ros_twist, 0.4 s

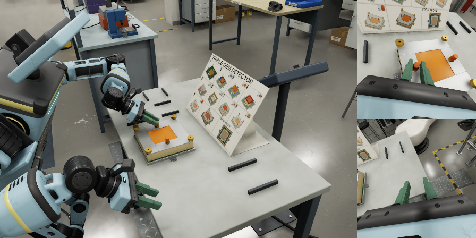R 524 -480 167, 76 9 -64, 12 -99 0, 34. L 547 32 76, 80 -14 -58, -17 -99 0, 19. Base. Camera 554 -1004 749, 7 84 -54, 99 -12 -5

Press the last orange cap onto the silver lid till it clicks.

right_twist: {linear: {x: 0.000, y: 0.000, z: 0.000}, angular: {x: 0.00, y: 0.00, z: 0.00}}
right_gripper: {position: 0.034}
left_twist: {linear: {x: 0.001, y: -0.001, z: 0.010}, angular: {x: 0.00, y: 0.00, z: 0.00}}
left_gripper: {position: 0.026}
cmd_vel: {linear: {x: 0.000, y: 0.000}, angular: {z: 0.000}}
